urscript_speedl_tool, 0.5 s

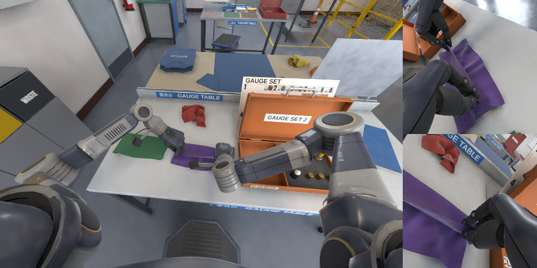R 78 558 301, 3 98 20, 15 -20 97, 0, tips 16 43 124, 27 51 126, 3 46 123, -10 43 56, -22 42 51. L -112 561 330, 0 100 0, -97 0 26, 0, tips 14 -44 124, 24 -48 125, 6 -52 125, -10 -43 56, -22 -42 51. Base. Head 5 52. Camera 607, 0 79 61, 100 0 0

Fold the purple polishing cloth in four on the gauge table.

speedl(in_tool([0.001, -0.002, 0.001, 0.00, 0.00, 0.00]), a=5) # right
rq_move(254) # right
set_thumb([0.000, 0.000, 0.000]) # right
set_index([0.000, 0.000, 0.000]) # right
set_middle([0.000, 0.000, 0.000]) # right
set_ring([0.000, 0.000, 0.000]) # right
set_little([0.000, 0.000, 0.000]) # right
speedl(in_tool([0.003, -0.001, 0.001, -0.01, 0.00, 0.01]), a=5) # left
rq_move(255) # left
set_thumb([0.000, 0.000, 0.000]) # left
set_index([0.000, 0.000, 0.000]) # left
set_middle([0.000, 0.000, 0.000]) # left
set_ring([0.000, 0.000, 0.000]) # left
set_little([0.000, 0.000, 0.000]) # left
set_base([0.000, 0.000, 0.000])
set_head([0.00, 0.00])
